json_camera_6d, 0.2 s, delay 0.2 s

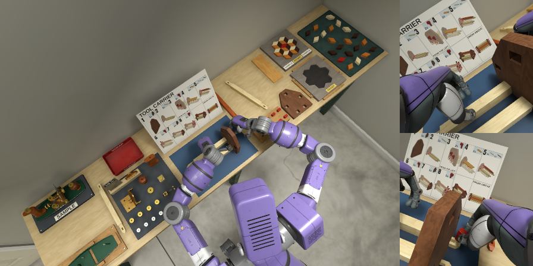R 178 -11 1363, -21 50 84, -58 -75 30, 0, tips 20 38 124, 16 60 125, 7 45 62, -10 43 56. L 52 78 1330, 17 34 93, 51 78 -37, 30, tips 15 -24 124, 24 -69 125, 6 -70 125, -10 -40 67. Base. Camera 1349, -8 -36 -93
{"right": {"position": [0.178, -0.011, 1.363], "rotation": [-0.783, 0.426, -0.453, -0.585, -0.753, 0.302], "gripper": 0.000, "thumb": [0.020, 0.038, 0.124], "index": [0.016, 0.060, 0.125], "middle": [0.007, 0.045, 0.062], "ring": [-0.010, 0.043, 0.056]}, "left": {"position": [0.052, 0.078, 1.330], "rotation": [0.845, -0.534, 0.038, 0.507, 0.776, -0.375], "gripper": 0.030, "thumb": [0.015, -0.024, 0.124], "index": [0.024, -0.069, 0.125], "middle": [0.006, -0.070, 0.125], "ring": [-0.010, -0.040, 0.067]}, "base": [0.000, 0.000, 0.000]}

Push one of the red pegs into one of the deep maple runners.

{"right": {"position": [0.172, -0.002, 1.368], "rotation": [-0.772, 0.468, -0.430, -0.610, -0.735, 0.296], "gripper": 0.000, "thumb": [0.021, 0.069, 0.109], "index": [0.022, 0.030, 0.110], "middle": [0.006, 0.045, 0.062], "ring": [-0.010, 0.044, 0.056]}, "left": {"position": [0.052, 0.078, 1.330], "rotation": [0.845, -0.534, 0.038, 0.507, 0.776, -0.375], "gripper": 0.030, "thumb": [0.015, -0.024, 0.124], "index": [0.024, -0.069, 0.125], "middle": [0.006, -0.070, 0.125], "ring": [-0.010, -0.040, 0.067]}, "base": [0.000, 0.000, 0.000]}
